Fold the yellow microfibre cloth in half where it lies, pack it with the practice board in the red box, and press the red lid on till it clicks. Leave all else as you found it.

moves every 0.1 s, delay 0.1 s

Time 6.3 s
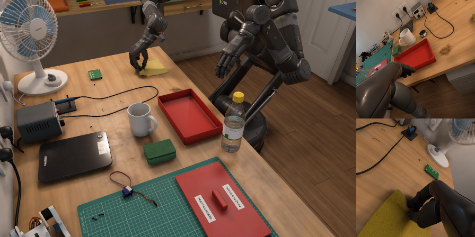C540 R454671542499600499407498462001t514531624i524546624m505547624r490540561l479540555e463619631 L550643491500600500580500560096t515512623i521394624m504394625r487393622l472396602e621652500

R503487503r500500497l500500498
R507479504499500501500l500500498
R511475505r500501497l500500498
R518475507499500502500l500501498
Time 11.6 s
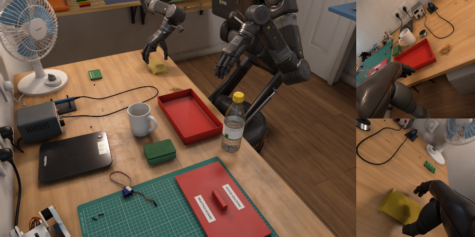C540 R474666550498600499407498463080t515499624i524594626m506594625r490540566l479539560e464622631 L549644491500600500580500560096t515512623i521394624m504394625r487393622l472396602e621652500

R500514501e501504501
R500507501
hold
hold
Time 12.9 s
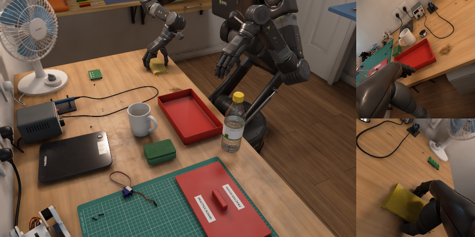C540 R474671550498600499407498464067t515505624i524588626m506587625r490540566l479539560e464623631 L549644491500600500580500560096t515512623i521394624m504394625r487393622l472396602e621653499

Rt500511500i500489500m500488500
Rt500511500i500488500m500488500
Rt500510500i500488500m500488500
Rt500510500i500494500m500495500
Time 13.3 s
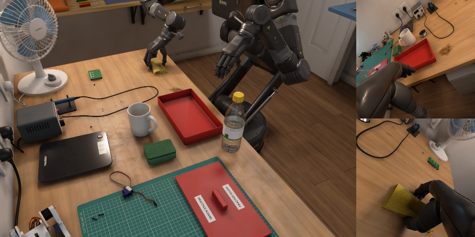C540 R474671550498600499407498464041t515517625i524574626m506572626r490540566l479539560e464623631 L549644491500600500580500560096t515512623i521394624m504394625r487393622l472396602e621653499

Rt500506500i500497500
Rt500504499i500496499m500497499l500500499
Rt500507498i499492498m500493498r500500497l500500497
Rt501510498i499491499m500492498l501500497
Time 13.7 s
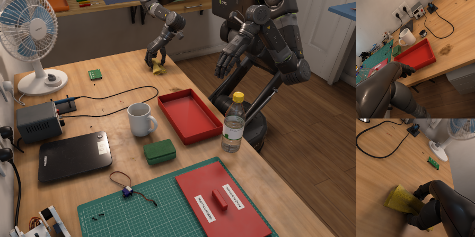C540 R474671550498600500407498464029t515524624i524568625m506567625r490540566l478539559e464623631 L549644491500600500580500560096t515512623i521394624m504394625r487393622l472396602e621653499

R501494500i499494499r500500497
R501485500t500506499i500496500m500496500r500500497l501501498
R502475498t500504499i500497499m500496499l501501498
R503467495t500501500i500498500m500497500r500500497l500500498
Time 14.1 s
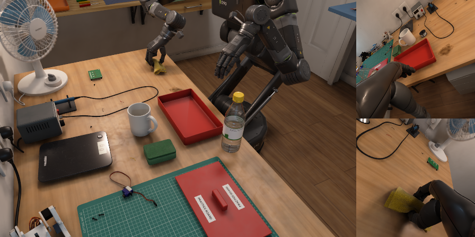C540 R474667550498600500407498464014t516532623i523560624m506561624r490540562l479540556e463621630 L549644491500600500580500560096t515512623i521394624m504394625r487393622l472396602e621653499

R504462491t500499500r500500497l500500498e497483485
R505459487t500498501m500499501r500501498e497480480
R505464487l500501499
R504472490t500499501r500501501l500500501
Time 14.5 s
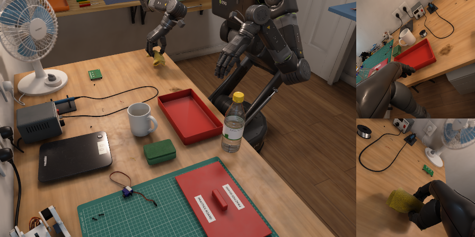C540 R476652545498600499407498464014t516530623i523559624m506559625r490540559l479540554e462614623 L549644491500600500580500560096t515512623i521394624m504394625r487393622l472396602e621652500

R503482494r500500502l500500502
R502491498i501500501r500500503l500499503
hold
Rr500500502
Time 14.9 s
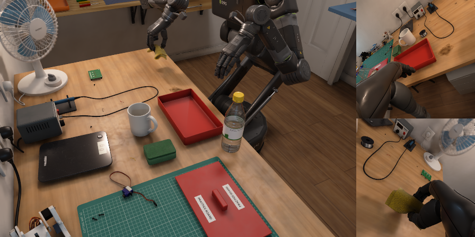C540 R477646543498600500407498464015t516529624i524559625m506559625r491541561l478540556e463612620 L549644491500600500580500560096t515512623i521394624m504394625r487393622l472396602e621652499

Ri500499500m500499500r500500502l501500501
Rl501500501
B501502500
Rm500499500l500500501 B503510501
Ri500499500r499500501 B505521503
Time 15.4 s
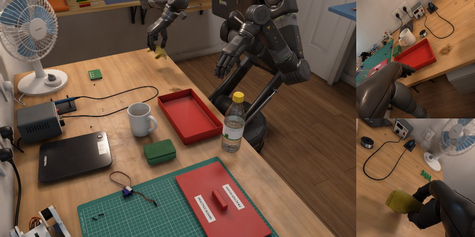C540 R477646542498600499407498464015t516529624i524559625m506559625r491541564l479539557e463612619 L550643490500600500580500560096t515512623i521394624m504394625r487393622l472396602e622652498

B508532505
Rm500499500 B511542506
B513550507
B515557508
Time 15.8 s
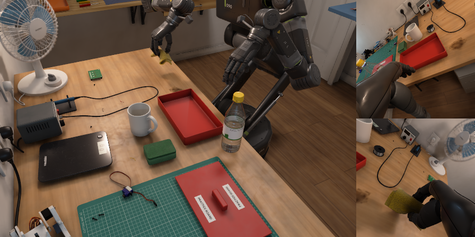C540 R485646524498600499408498462014t516529624i524558625m506558625r490541564l479539558e469612602 L558644473500600500579500561096t515512623i521394624m504394625r487393622l472396602e630652483

B516562509
B517565509
Rm500499500 B517565509
R500499501 B516565509
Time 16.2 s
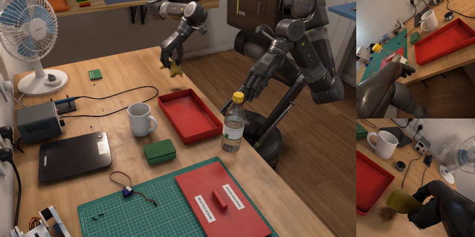C540 R495646500498600499408498460014t516529624i524558625m506558625r490541564l479539558e477612581 L570644451500600500578500563096t515512623i521394624m504394625r487393622l472396602e640652465

B515562509
Rt499502500i500499500 B514556508
B513549507
B511541506
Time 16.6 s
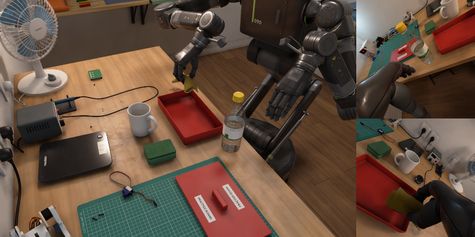C540 R509646471498600500409498458014t515529624i524558626m506558626r490541564l479539558e490612549 L586644424500600501576500565096t515512623i521394624m504394625r487393622l472396602e656652438

Rm500498500 B509532505
Ri500499500 B505520503
Rt500502500 B502509501
Ri500498500
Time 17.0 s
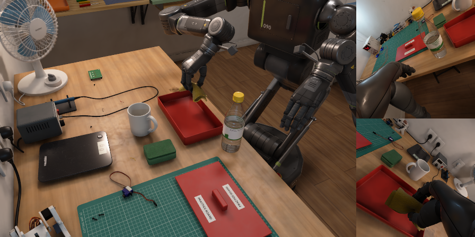C540 R514647461498600500410498457013t515529625i524557626m506557626r490541564l479539558e494612539 L591644415500600501575500566096t515512623i521394624m504394625r487393622l472396602e661652429

Rm500498499
Rt500503499
hold
Ri499498499
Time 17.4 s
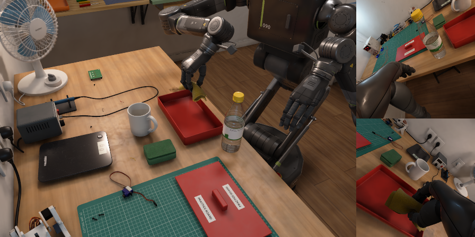C540 R514647462498600499410498457011t515530624i524556626m506557626r490541564l479539558e494612539 L591644416500600500575500566096t515512623i521394624m504394625r487393622l472396602e662652430

hold
Rt500502500
hold
hold
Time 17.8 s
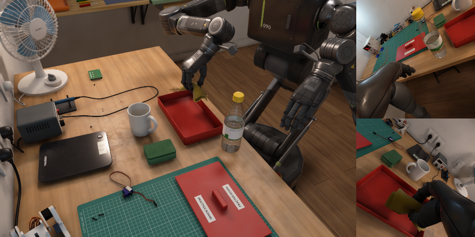C540 R514647462498600499410498457011t515530625i523555625m506557626r490541564l479539558e494612539 L591644416500600500575500566096t515512623i521394624m504394625r487393622l472396602e662652430

hold
R500503493500499500500
R499508483
R498513472500498500500
R498517467500497500500
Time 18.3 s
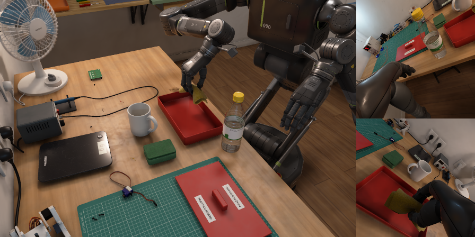C540 R514649457498600500410498456011t515530625i523555625m506557626r490541564l479539558e496613534 L591644416500600500575500566096t515512623i521394624m504394625r487393622l472396602e662652430

R498523466499496500500
R498527471499497500500
R499529483
R500528494e505511498
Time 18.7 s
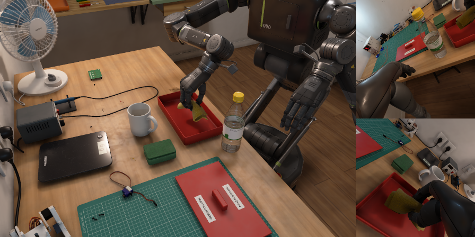C540 R512659444499600500412499452011t515530625i523555625m506557626r490541564l479539558e501618528 L591644416500600500575500566096t515512623i521394624m504394625r487393622l472396602e662652430

R500523501
R500516502
R500508502
hold
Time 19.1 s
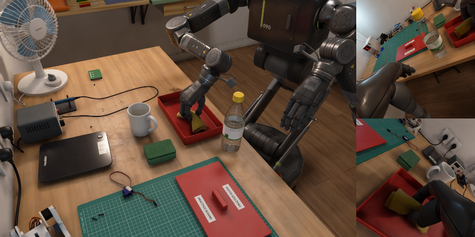C540 R513668444499600499412499452011t515530625i523555625m506557626r490541564l479539558e502621529 L591644416500600500575500566096t515512623i521394624m504394625r487393622l472396602e661653430

R500499501
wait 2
R500498501t499500500i501503501m500501500l500500501
R500496501t499490501i501515502m500514501r500500501
R500495501t500478500i501528501m500526501
